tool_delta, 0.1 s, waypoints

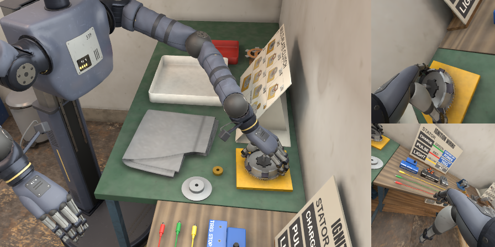R -299 653 443, 0 100 0, 87 0 -49, 96, tips 15 -12 123, 21 106 124, 4 106 125, -13 107 122, -28 104 102. L 217 821 743, 7 99 8, -81 1 58, 96, tips 15 20 119, 21 -118 116, 4 -117 119, -13 -113 118, -28 -107 100. Camera 1705, -2 65 76, 100 4 0

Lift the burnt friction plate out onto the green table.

R500500500500500500500 L500500500500501500500t500496501i500504502m500504501r500501501l500498499
